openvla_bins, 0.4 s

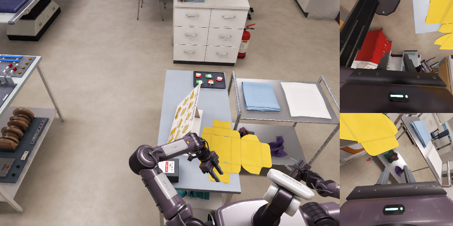R 703 295 1490, -14 -25 96, 56 -82 -13, 40. L 246 317 1275, 56 78 27, 47 -57 67, 40. Base. Camera 2181, 1 -68 -73

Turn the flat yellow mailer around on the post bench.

123 158 126 164 134 96 94 126 145 131 95 112 84 94 128 128 128
